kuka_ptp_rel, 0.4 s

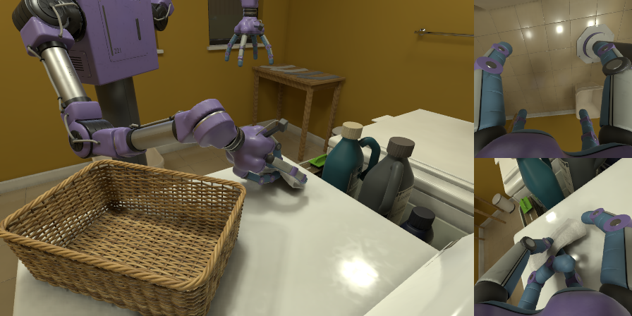R joints 29 16 81 83 -96 147, 749 -226 42, 46 60 -66, -23 -63 -74, 3, tips 0 -11 179, 84 0 179, 1 11 179, 26 0 114. L joints -6 132 121 -76 76 -87, 444 406 227, 0 0 -100, 0 -100 0, 195, tips 0 110 179, 110 0 179, 0 -110 179, -110 0 179. Camera 870 -865 427, -31 82 -48, 93 36 1

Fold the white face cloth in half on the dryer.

R: PTP_REL {A1 3.23, A2 -4.53, A3 0.15, A4 -11.53, A5 -12.16, A6 5.70}
R: GRIP(0.0)
